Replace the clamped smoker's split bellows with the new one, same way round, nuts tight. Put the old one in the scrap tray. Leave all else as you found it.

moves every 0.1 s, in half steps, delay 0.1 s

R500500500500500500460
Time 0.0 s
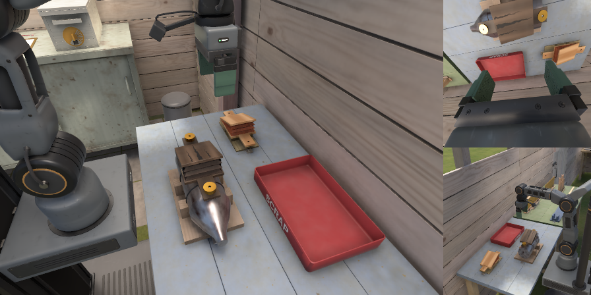C541 R495557367500600500467500595094e414516349

R499504494500508500460
R497512486500520500460
R497520476500544500460
R497526470500574500460
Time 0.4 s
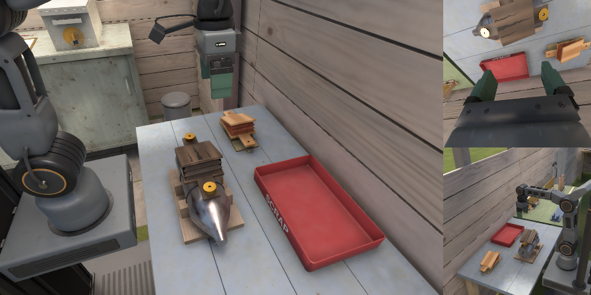C541 R495559365500600500478500598078e413516348

R495530467500592500460
R496532463500602500500
R496532463500602500500
R496532463500602500500
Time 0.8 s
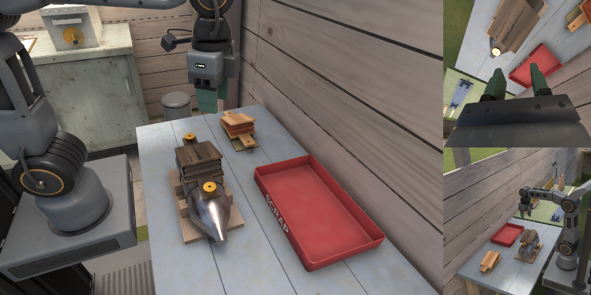C541 R494566357500600500554500584037e410516347

R494532465500602500500
R494534465500604500500
R496534465500604500500
R495536467500602500500
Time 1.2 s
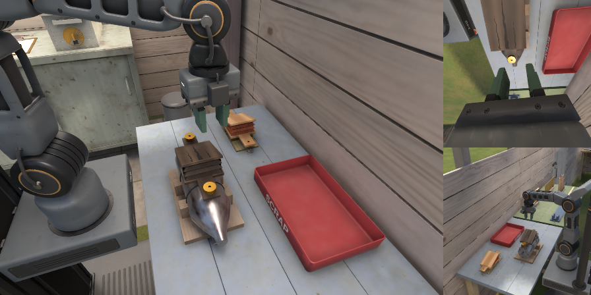C541 R493573350500600501595500533033e409516347

R495536469500602500500
R495538469498602500500
R497540472498604500500
R497542476500602500500
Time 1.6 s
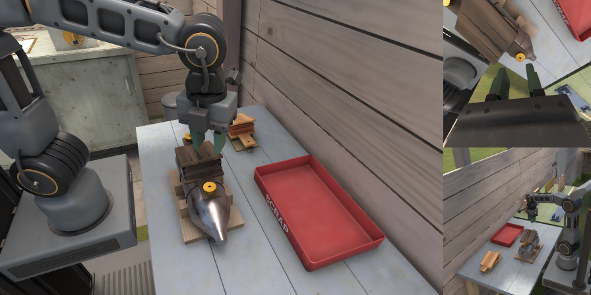C541 R492581344500600500591500458033e409516347

R498544480500604500500
R497544486500602500500
R499542490500592500500
R499538494500574500500
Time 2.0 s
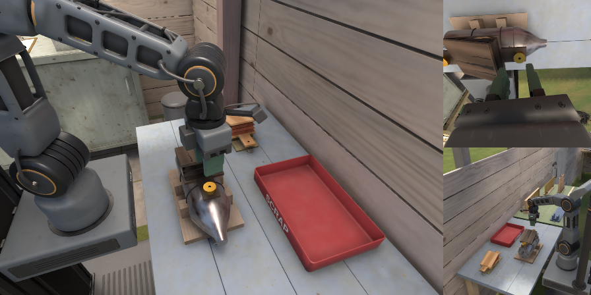C541 R492591340500600500537500407033e411516346

R498530498500548500500
R500524500500522500500
R500514500500506500500
R500506500
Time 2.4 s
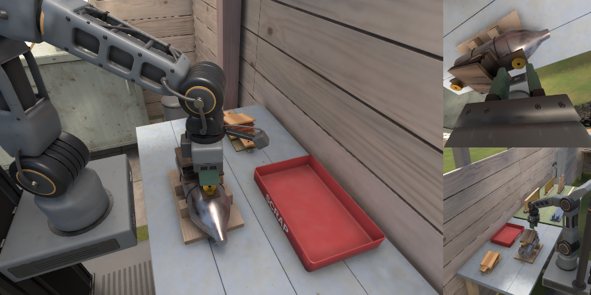C541 R492597339500600500508500400033e413516346

hold
hold
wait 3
R500510498
R500522496500502500500
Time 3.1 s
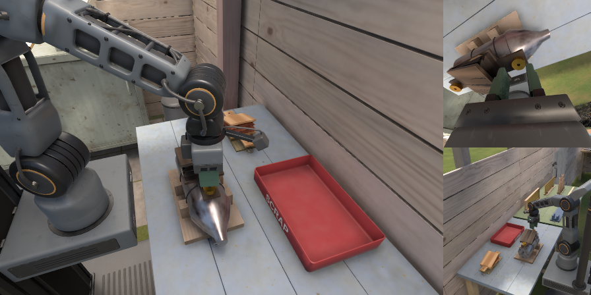C541 R491597339500600500508500400033e414516346

R500532496
R498534498500502500500
R500528498
R500520500
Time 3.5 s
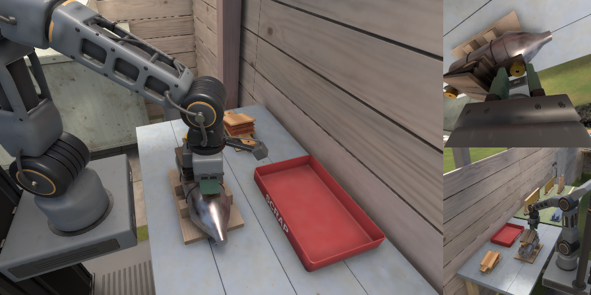C541 R491604338500600500507500400033e416517346

hold
R500502500
R500500500498500498467
hold
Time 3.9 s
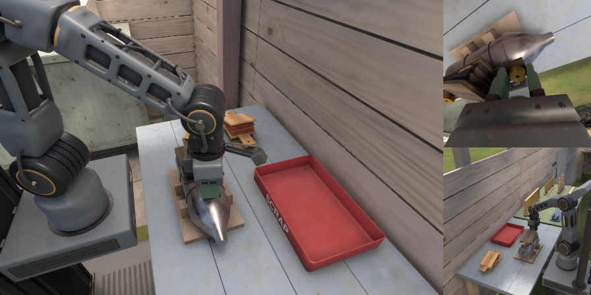C541 R491606338500600500507500400033e417517346

R500498500500500500500
hold
hold
hold
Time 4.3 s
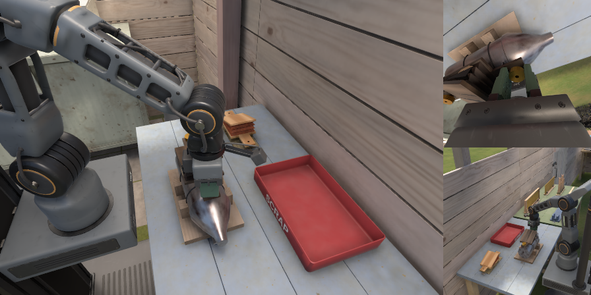C541 R491606338500600500507500400026e417517346

R500500500500496500500
R500500500500470500500
R500500500500440500500
R500500500500412500500
R500500500500398500500
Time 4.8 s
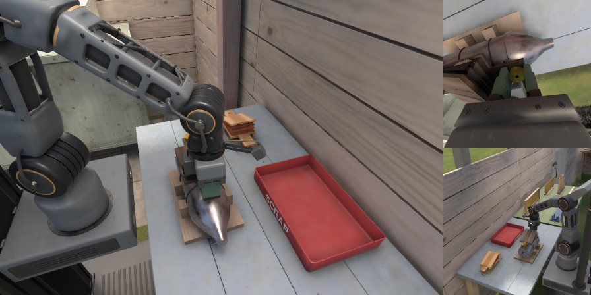C541 R491606338500600500536500407026e417517346

R500500500500390500500
R500500500500388500500
R500500500500386500500
R500500500500388500500
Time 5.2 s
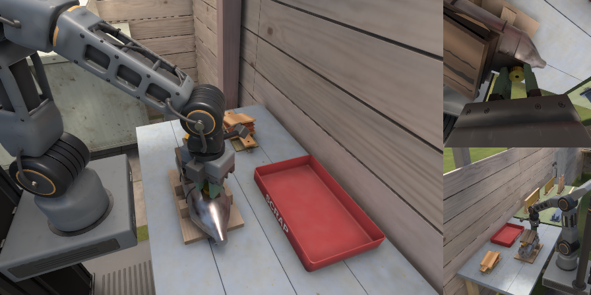C541 R491606338500600500592500462026e417517346

R500498500498386500500
R500498500498388500500
R500498500498388500500
R498498500498388500500
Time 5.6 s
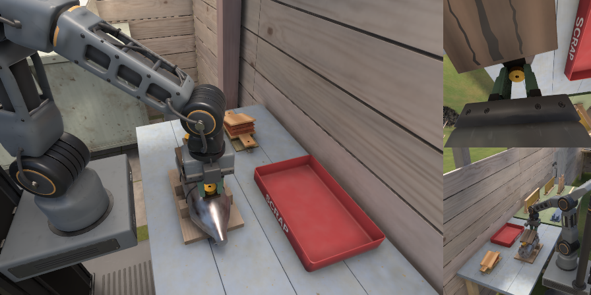C541 R491606338500600500590500543026e417517346

R498498500498386500500
R498498500500388500500
R498498500500388500500
R498498500498388500500
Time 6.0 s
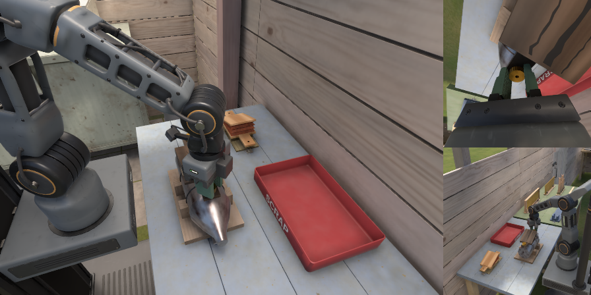C541 R492606338500600500538500592026e417517346

R498498500498386500500
R498498500498386500500
R498498500498388500500
R498498500498386500500
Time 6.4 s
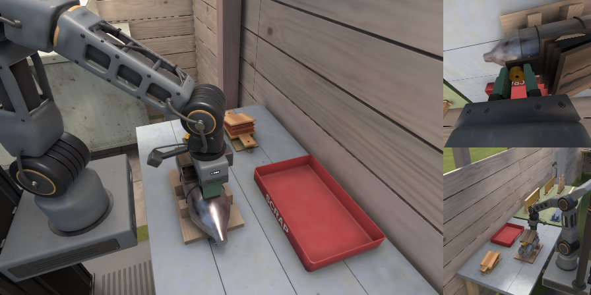C541 R492606338500600501449499586026e417517346

R498498500498386500500
R498498500498386500500
R498498500498388500500
R498498500498388500500
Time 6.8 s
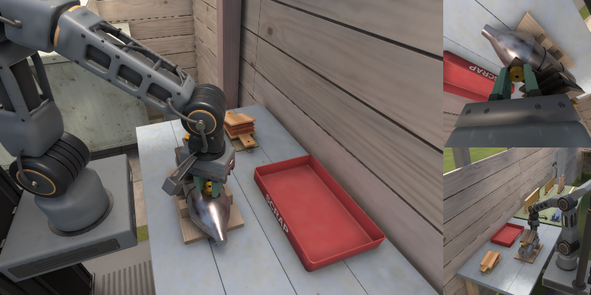C541 R491606338500600501404499529026e417517346

R500498500498390498500
R500498500498388498500
R500498500500388498500
R500498500500388500500
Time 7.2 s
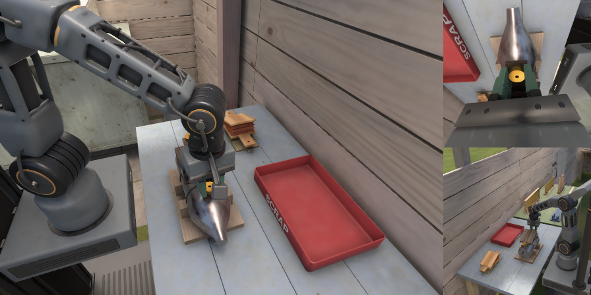C541 R491606338500600500414500449026e417517346

R500498500500404500500
R500498500500426500500
R500498500500456500500
hold
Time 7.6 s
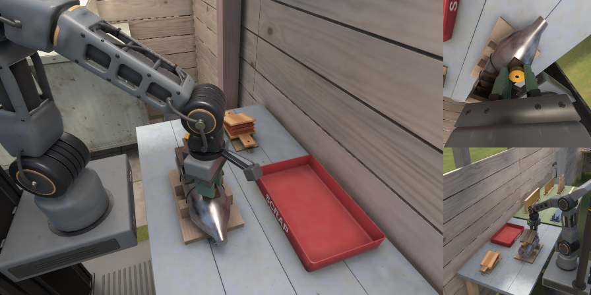C541 R491606338500600500472500404026e417517346

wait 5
R500496500
hold
hold
R500496500500500500510
R500496500500500500507
hold
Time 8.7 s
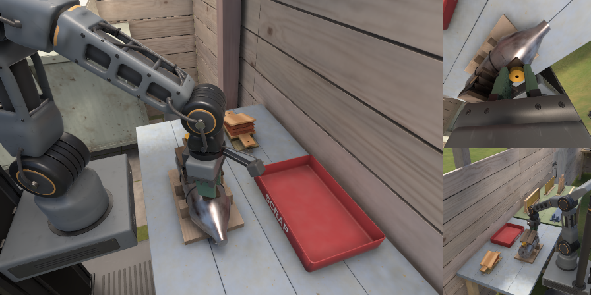C541 R491606338500600500474500403026e417517346

hold
hold
hold
R500502500500516500500
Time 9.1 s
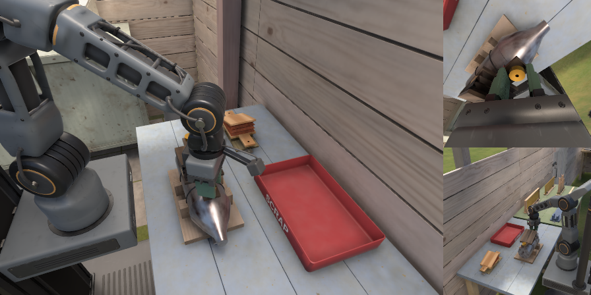C541 R491605338500600500474500403033e417517346

R500502500500544500500
R500500500500574500500
R500500500500596500500
R500500500500606500500
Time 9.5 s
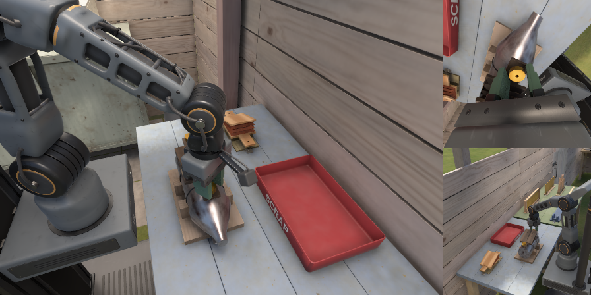C541 R491605338500600500439500421033e417517346

R500500500500612500500
R500500500500612500500
R500500500500610500500
R500500500500612500500
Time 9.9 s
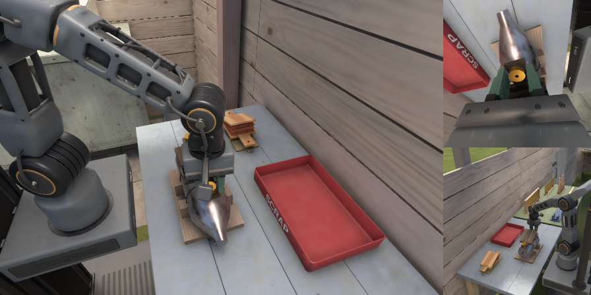C541 R491605338500600500400500491033e417517346

R500500500500614500500
R500500500500614500500
R500500500500612500500
R500498500500610500500
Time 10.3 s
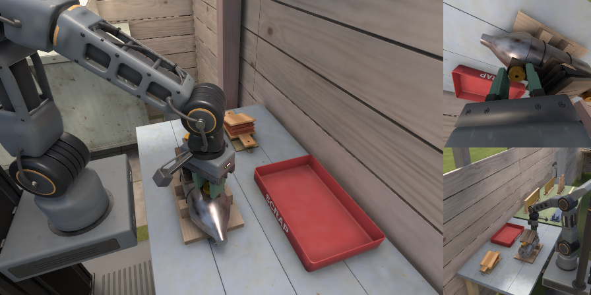C541 R491605338500600500435500576033e417517346

R500498500500612500500
R500500500500614500500
R500500500500612500500
R500500500500612500500
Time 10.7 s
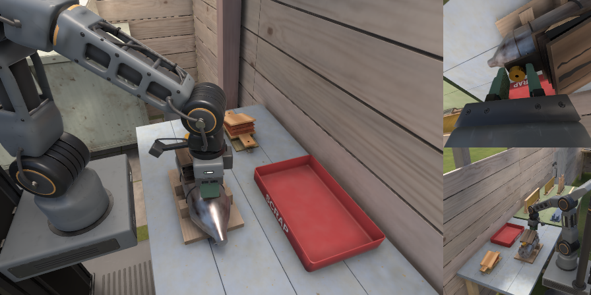C541 R491605338500600500501500600033e417517346

R500500500500612498500
R500500500500612498500
R500500500500612500500
R500500500500614500500
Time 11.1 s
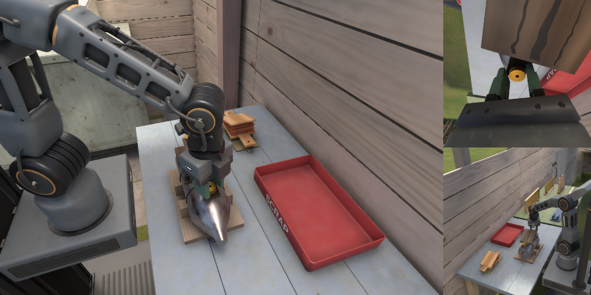C541 R491605338500600500581500559033e417517346

R500500500500614500500
R500500500500612500500
R500500500502612500500
R500500500500612498500
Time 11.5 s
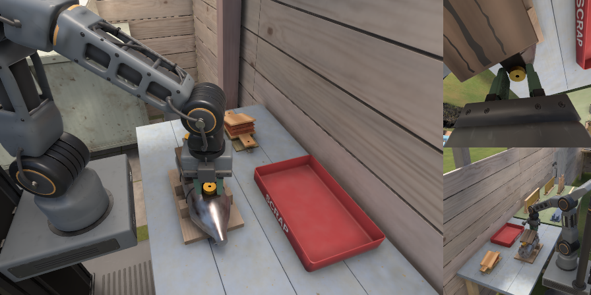C541 R491605338500600500598500478033e417517346

R500500500500612500500
R500500500500610500500
R500500500500612500500
R500498500500602500500
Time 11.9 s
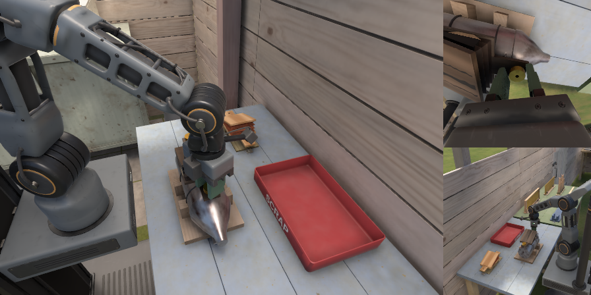C541 R491605338500600500550500413033e417517346

R500500500500588500500
R500500500500562500500
R500500500500528500500
hold
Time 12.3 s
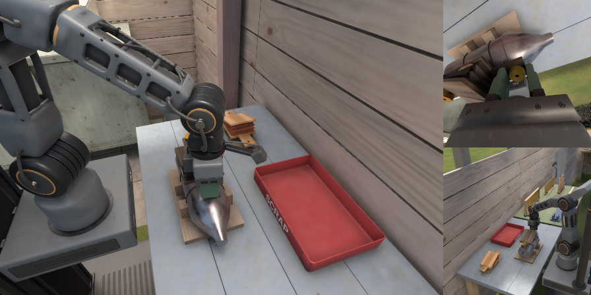C541 R491605338500600500507500400033e417517346

hold
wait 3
R500502500
hold
hold
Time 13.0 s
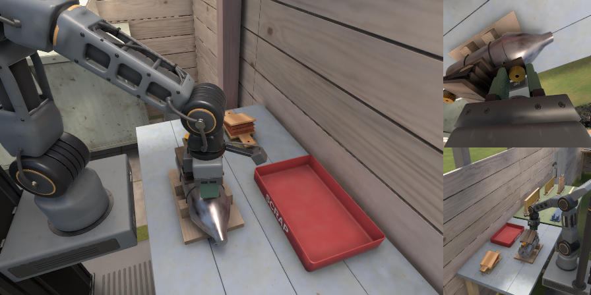C541 R491605338500600500506500400033e417517346

hold
R500500500500500500467
hold
hold
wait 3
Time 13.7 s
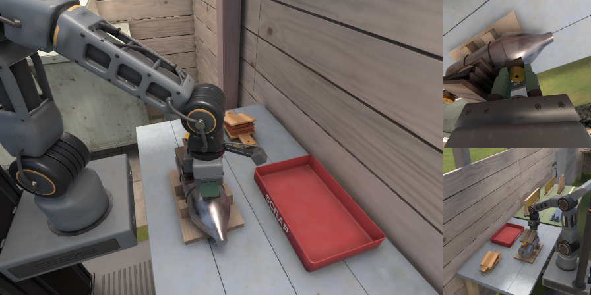C541 R491605338500600500506500400027e417517346

R500500500500484500500
R500500500500456500500
R500498500500426500500
R500498500500402500500
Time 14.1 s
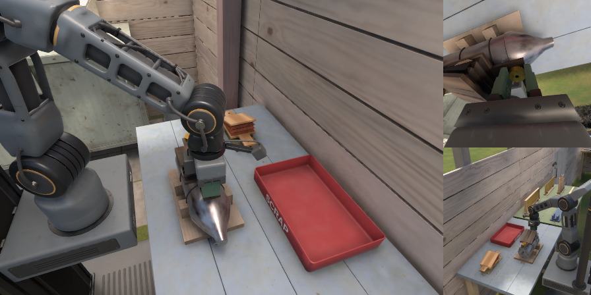C541 R491605338500600500528500404027e417517346

R500498500500392500500
R500498500500388500500
R500498500500388500500
R500498500500388500500
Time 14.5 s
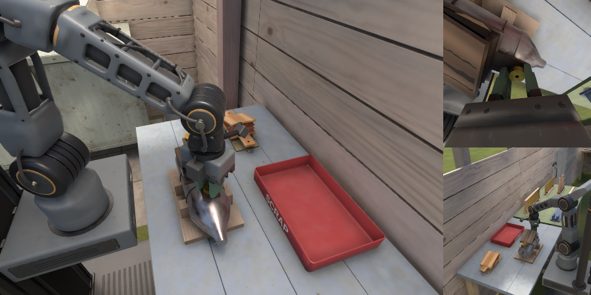C541 R491605338500600500593500463027e417517346

R500498500500388500500
R500498500500388500500
R500496500500388500500
R498496500500386500500
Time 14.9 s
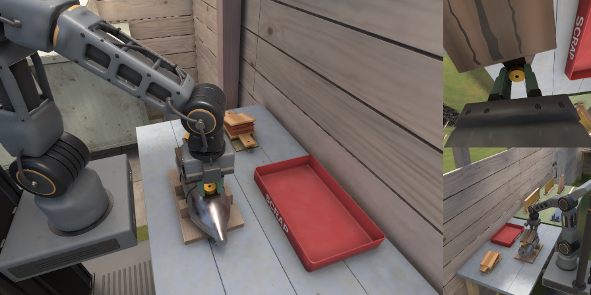C541 R491605338500600500590500544027e417517346

R498496500500388500500
R498496500500390500500
R498496500500388500500
R498496500500388500500
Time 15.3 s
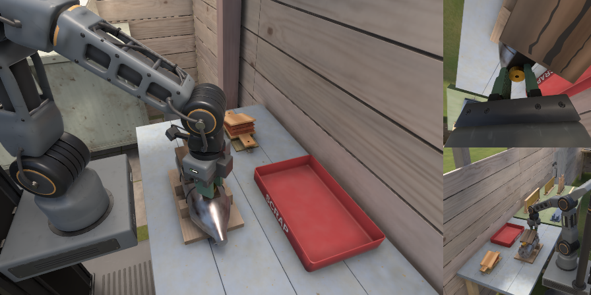C541 R492605338500600500539500592027e417517346

R498496500500388500500
R498496500500388500500
R498494500500388500500
R498494500498388500500
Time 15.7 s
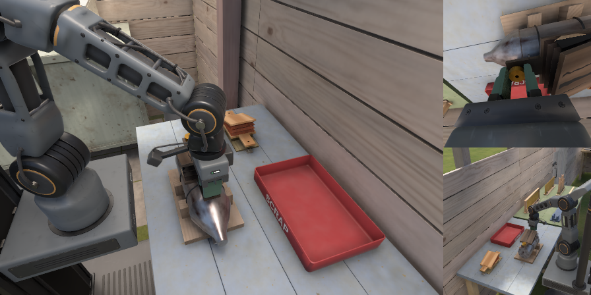C541 R492605338500600500458500591027e417517346

R498494500498386500500
R498494500500388500500
R498494500500386500500
R498494500500388500500
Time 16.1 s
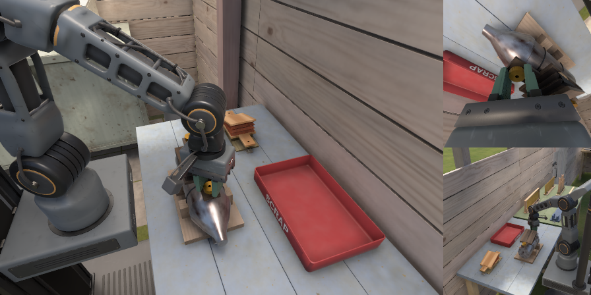C541 R491605338500600500402500519027e417517346

R498494500500388500500
R498494500500386500500
R500494500500388500500
R500492500500388500500
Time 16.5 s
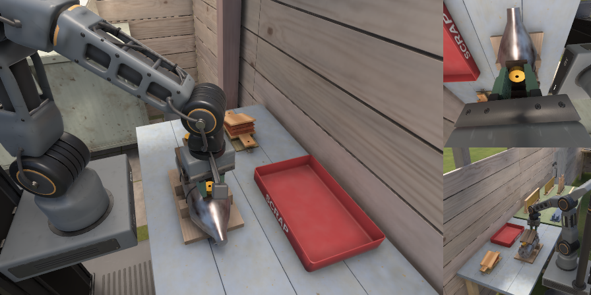C541 R491605338500600500414500448027e417517346

R500492500500396498500
R500492500500412498500
R500492500500440500500
R500492500500472500500
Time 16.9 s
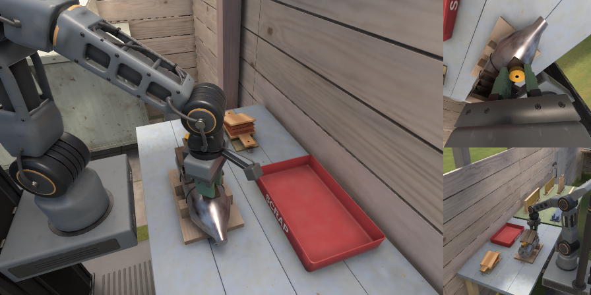C541 R491605338500600500472500404027e417517346

hold
hold
R500492500500500500510
R500492500500500498506
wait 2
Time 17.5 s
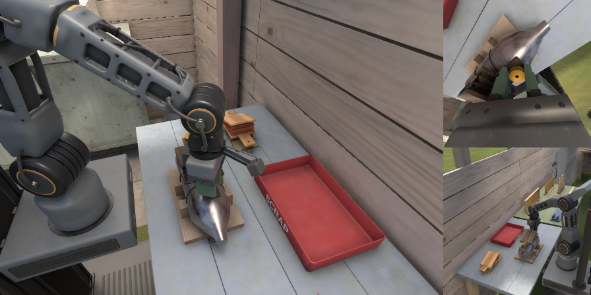C541 R491605338500600500475500403027e416517346

hold
hold
R498504500500506502500
R498502500500530502500
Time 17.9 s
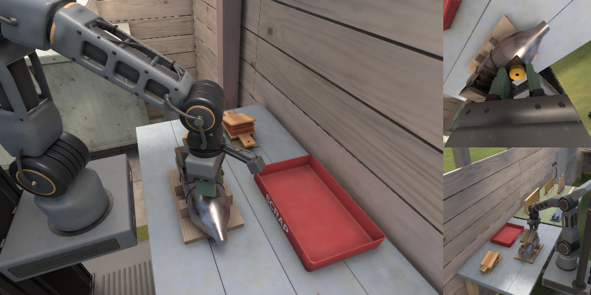C541 R492604338501600500474500403033e416516346

R500502500500560500500
R500500500500586500500
R500500500500604500500
R500500500500612500500
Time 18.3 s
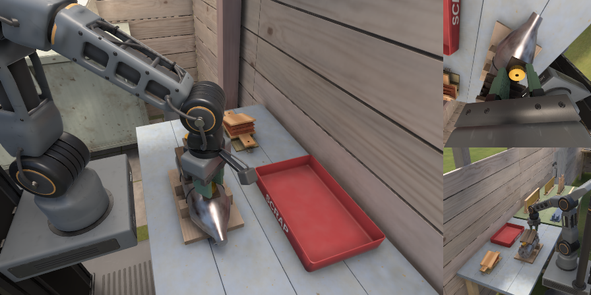C541 R491604338500600500439500421033e416516346

R500502500500610500500
R500502500500612500500
R500500500500612500500
R500500500500614500500
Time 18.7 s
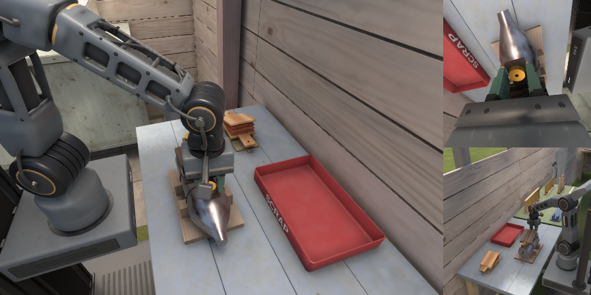C541 R491605338500600500400500491033e416517346

R500500500500612500500
R500500500500610500500
R500500500500614498500
R500500500500612498500
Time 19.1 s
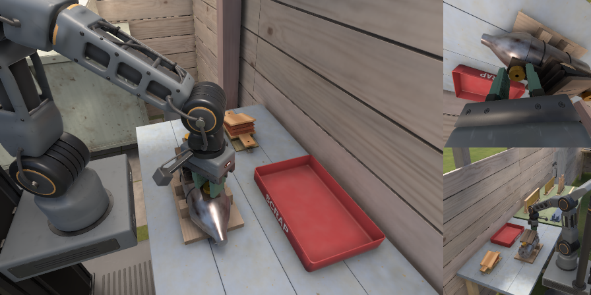C541 R491605338500600500427500568033e417517346

R500500500502612500500
R500500500502610500500
R500502500500612500500
R500502500500612500500
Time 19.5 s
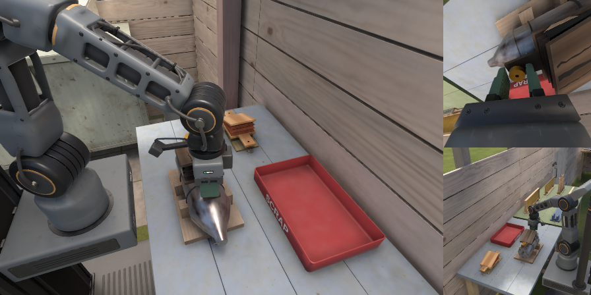C541 R491605338500600500511500599033e416517346

R500500500500614500500
R500500500500612500500
R500500500500610500500
R500500500500612500500
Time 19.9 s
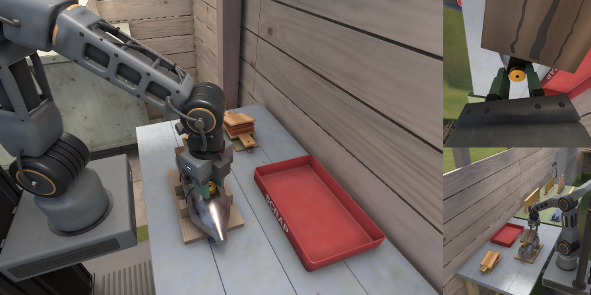C541 R491605338500600500575500566033e417517346

R500500500500612500500
R500500500500612498500
R500500500500612498500
R500500500500610500500
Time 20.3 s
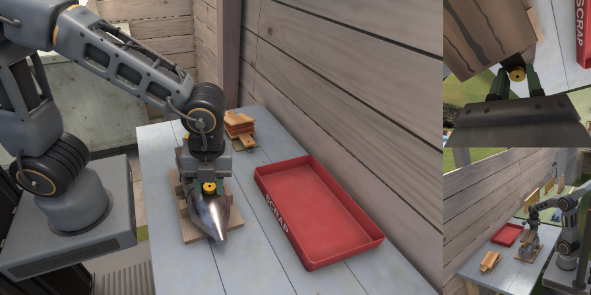C541 R491605338500600500599500488033e417517346

R500500500502612500500
R500500500500614500500
R500500500500610500500
R500500500500596500500
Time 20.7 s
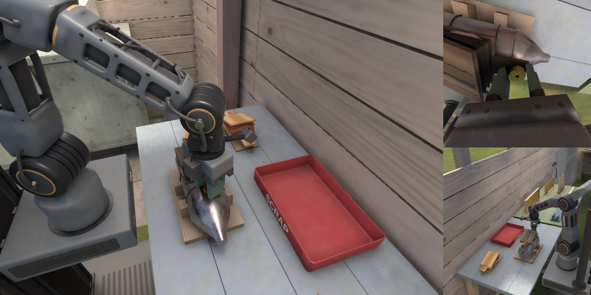C541 R491605338500600500559500419033e416517346

R500500500500576500500
R500500500500544500500
R500500500500516500500
hold
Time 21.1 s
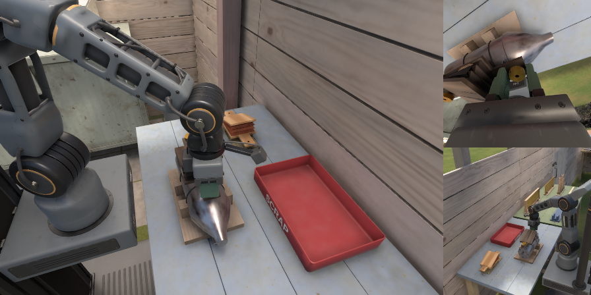C541 R491605338500600500507500400033e417517346

hold
R500500500500498500467
hold
hold
hold
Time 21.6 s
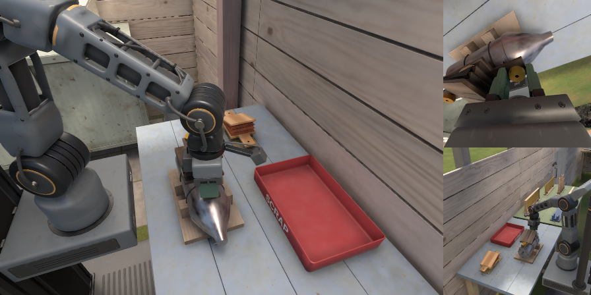C541 R491605338500600500506500400033e417517346

hold
hold
R500500500500496500500
R500500500500470500500
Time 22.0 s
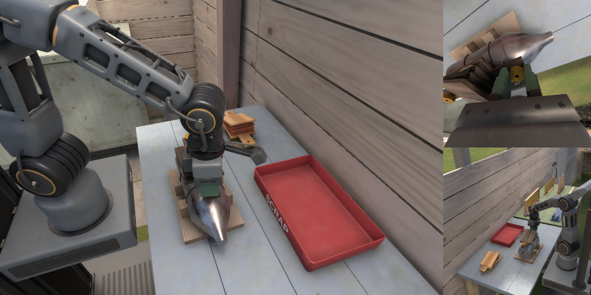C541 R491605338500600500506500400026e417517346

R500500500500440500500
R500500500500414500500
R500500500500396500500
R500498500500388500500
